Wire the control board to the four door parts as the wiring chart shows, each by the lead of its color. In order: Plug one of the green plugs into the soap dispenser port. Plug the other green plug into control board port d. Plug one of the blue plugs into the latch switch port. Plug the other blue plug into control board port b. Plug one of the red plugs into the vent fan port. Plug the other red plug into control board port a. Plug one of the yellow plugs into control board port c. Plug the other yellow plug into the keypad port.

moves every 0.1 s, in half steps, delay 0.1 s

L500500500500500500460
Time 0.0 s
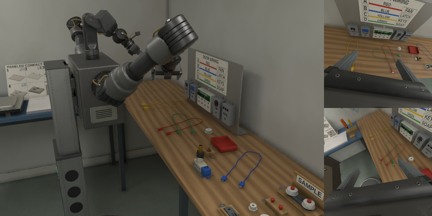C520 R502591601491561579600505508110e512527487 L476588711574566509515497401110e366539726

L493504506496504498460
L484510512493510497460
L476514520490514493460
L472516525490514493462e484656547
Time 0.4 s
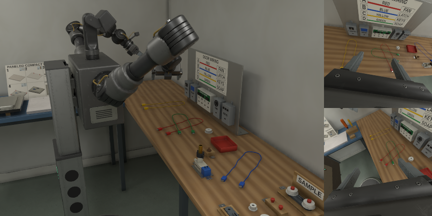C520 R502591601491561579600505508110e512527487 L474589712576565504510494401073e364546728

L482516516491516496500e494620533
L490514507495512498500e473522492
L496518505495508498500e449468471
L496528500492510494500e454486475
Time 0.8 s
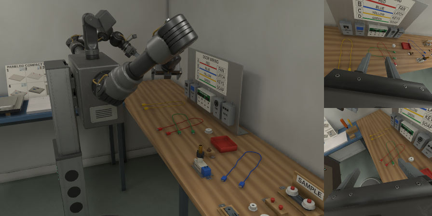C520 R502591602491561579600505508110e512527487 L471593716578563493500488401042e360566734

L505544493489518491500
L521562487486526487500
L536576479484532486500
L544576469483534484500
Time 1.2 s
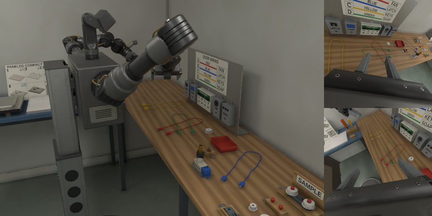C520 R502591601491561579600504508110e512527487 L473602713579556476485480403042e354567731

L548576460486534483500
L549574458488534484500
L552576457490534483500
L553578458490534483500
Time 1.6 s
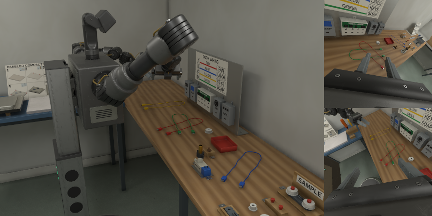C520 R502591601491561579600505508110e512527487 L483618706576544452460474412042e364578737

L557580455493534482500
L560578452495534482500
L563578447498536484500
L565578446501536483500
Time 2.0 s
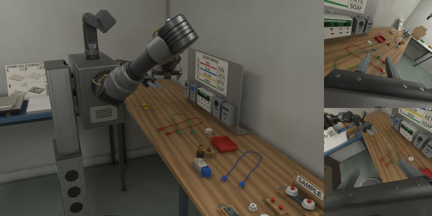C520 R502591601491561579600505508110e512527487 L495634697567532433437477426042e381598741

L567576446503534484500
L569574443506534485500
L572570440510534487500
L575566439512534488500
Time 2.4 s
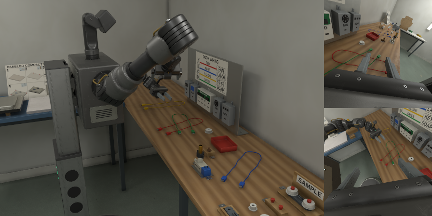C520 R502591601491561579600504508110e512526487 L508649685551527418418487444042e404615738

L577558438515534491500
L579552434518534493500
L582548433519534495500
L580548432521532498500
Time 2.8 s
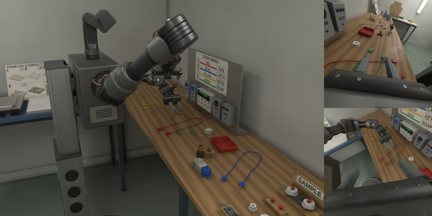C520 R502591601491561579600504508110e512526487 L524661673532533411406497465042e435617730

L574548432522532499500
L564550434523530502500
L551542444523524503500e608464394
L532534457518518504500
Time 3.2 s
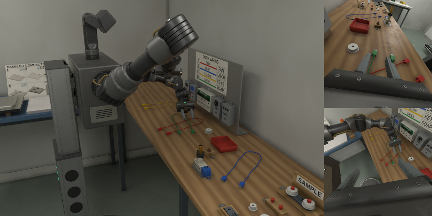C520 R502591601491561579600505508110e512526487 L539671659512545412401501487042e467610710

L513524475513510501500
L502514490
hold
hold
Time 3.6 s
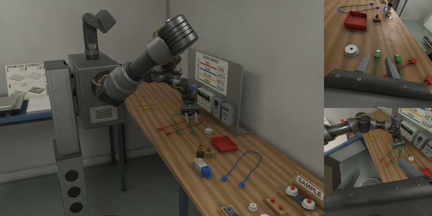C520 R502591601491561579600505508110e512527487 L542675654506552415400501494042e476607698

hold
hold
L499510482
L499522467
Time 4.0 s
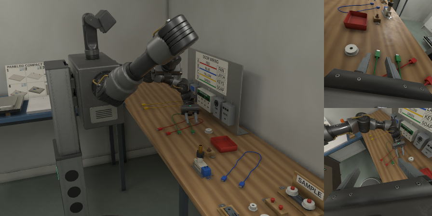C520 R502591601491561579600505508110e512527487 L542675654506552415400500493042e476607699

L501530459
L500528465499498502500
L500528474
L499524482
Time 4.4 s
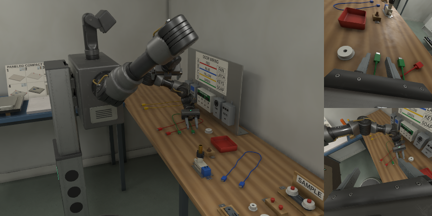C520 R502591601491561579600505508110e512527487 L542681647506551414400500493042e477611696

L500516491
hold
hold
L500498500500500500460
L500498500500500500460
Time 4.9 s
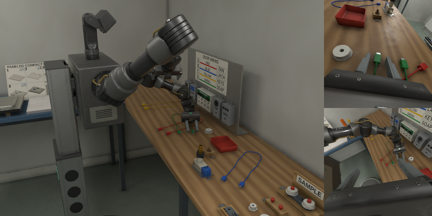C520 R502591601491561579600505508110e512527487 L542684645506551414400500493042e477613694

L500500500500500500460
L499500502500500500470
hold
hold
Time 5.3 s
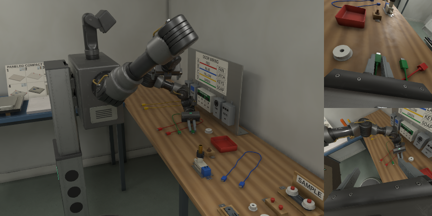C520 R502591601491561579600505508110e512527487 L542683645506551414400500493017e477613694

L500500500
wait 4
L499476502
L500450504500496500500
L503432514500484500500
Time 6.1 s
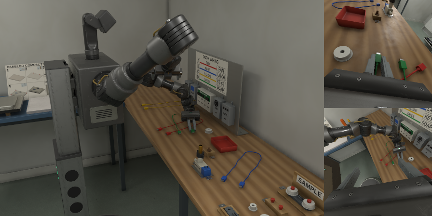C520 R502591601491561579600505508110e512527487 L542681645506551414400500492017e477613695

L501432522500470500500
L502434540500462500500
L503440554500460500500
L502452566498460499500
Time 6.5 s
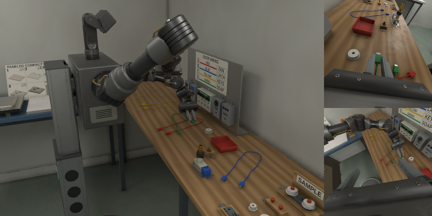C520 R502591601491561579600505508110e512527487 L542667651524552418404500472017e466610711

L500464570498460499500e421518559
L499476576500460500500
L498482580500458500500
L496488583501458498500
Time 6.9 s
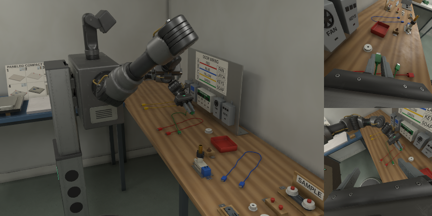C520 R502591601491561579600505508110e512527487 L542661666546552428416500446017e450612724

L496492583501460498500
L496494583500460500500
L496496583498460499500
L496496583498460499500
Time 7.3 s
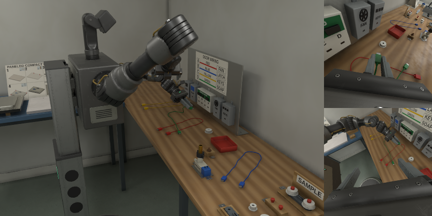C520 R502591601491561579600505508110e512527487 L541659683565552444435500424017e436614731

L495500585500460500500
L496500583500460500500
L495500585500458500500
L493500586500458500500
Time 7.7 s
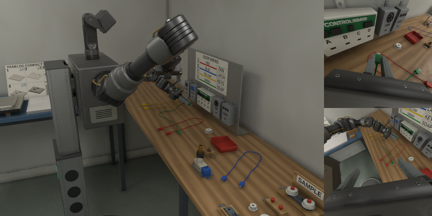C520 R502591601491561579600505508110e512527487 L540659700578552464458500409017e426615734

L493500586502460501500
L493500586503458499500
L492500588501458498500
L489502585500460500500
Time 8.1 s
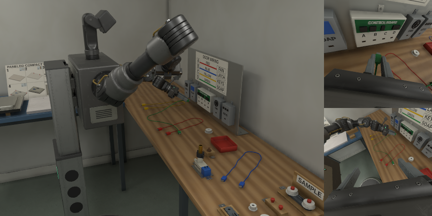C520 R502591601491561579600505508110e512527487 L539659718585552488486500401017e419615736

L490502587500460500500
L491506586500460500500
L493510585500458500500
L507514579500460500500
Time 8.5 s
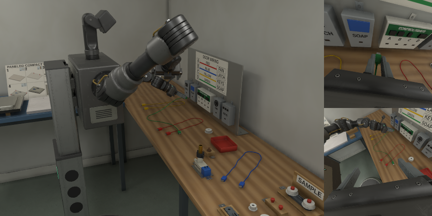C520 R502591601491561579600505508110e512527487 L537660735585552512514500401017e415616737

L522516569500466500500
L535518550502478501500
L537514529
L525508513
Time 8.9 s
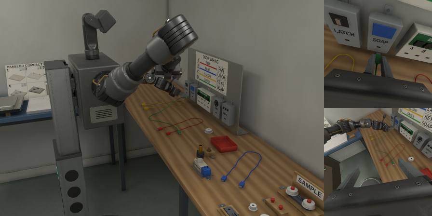C520 R502591601491561579600505508110e512527487 L541663748581552529533500406017e420619735

hold
hold
hold
hold
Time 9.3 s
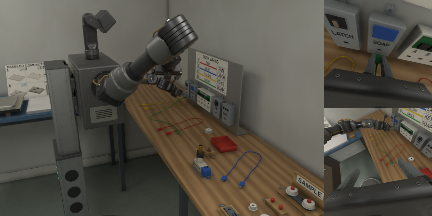C520 R502591601491561579600505508110e512527487 L543664749581552529534500406017e424619733

hold
L509500500
L517500501
L522500505
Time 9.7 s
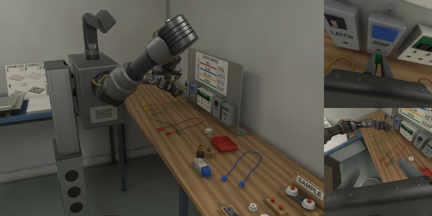C520 R502591601491561579600505508110e512527487 L544664749581552529533500406017e424619733

L521500507
L519500506
L520502504
L524504506
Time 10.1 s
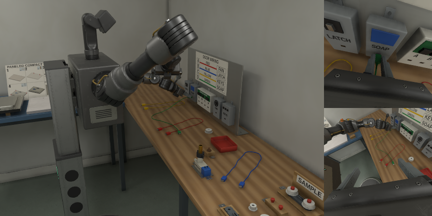C520 R502590601491561579600504508110e512527487 L547664750580552529534501406017e428619732

L525506507
hold
Re482476507 L514504502499502497500
R505502502 L506502501
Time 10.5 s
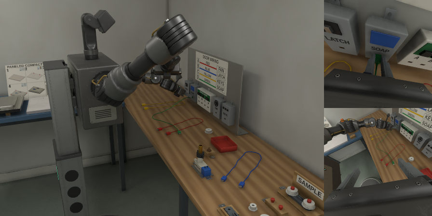C520 R501590601491561579600504508110e512527487 L549664751580552529534501406017e430619731

Re484478506 L499500497
L498500495
Re522528490 L498498495500500500500
hold
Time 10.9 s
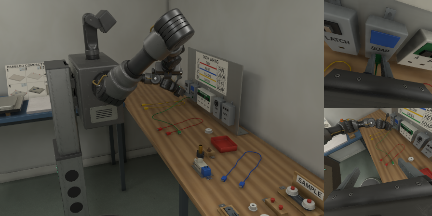C520 R502591601491561579600505508110e509523488 L549664751581551529533500406017e429619732

L500498496
hold
hold
L500500496500502500517
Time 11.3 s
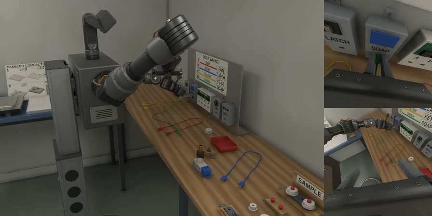C520 R502591601491561579600505508110e512527487 L549664751581552529534500406017e429619732

hold
hold
hold
L497500501
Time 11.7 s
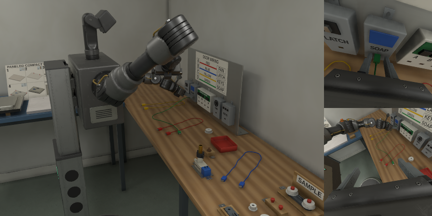C520 R502591601491561579600505508110e512527487 L549664750581552528533500406034e429619732

hold
L493488497
L481468489
L468454477500508500508
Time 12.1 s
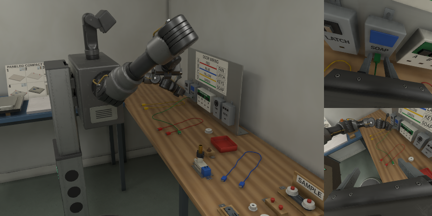C520 R502591601491561579600505508110e512527487 L548663750581552528533500406034e428619732

L461452463500524500500
L464464447500536500500
L471482431499540502500
L479498419501542503500
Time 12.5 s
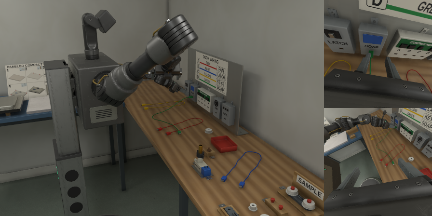C520 R502591601491561579600505508110e512527487 L540654741584552515517500401042e420614736

L483506414501542503500
L483508414501542503500
L482508411499542502500
L483506414500542500500
